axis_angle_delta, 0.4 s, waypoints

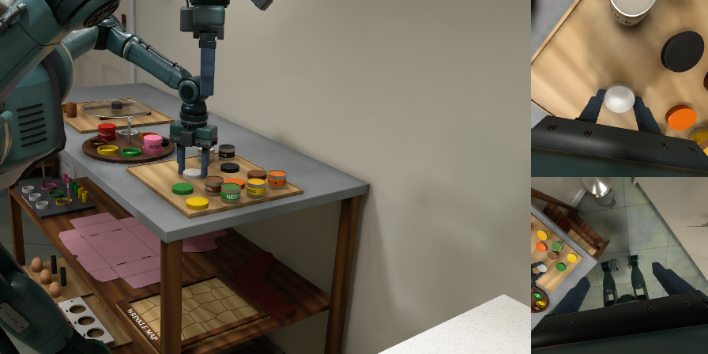R 413 -55 1168, 0 0 -100, 0 -100 0, 110. L 382 398 843, 0 0 -100, 92 -38 0, 51. Base. Camera 416 -1039 1368, 10 93 -35, 99 -8 6

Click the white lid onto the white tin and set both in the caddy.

left position: 1.2 4.2 3.7; gripper: 3.9
base: 0.0 0.0 0.0
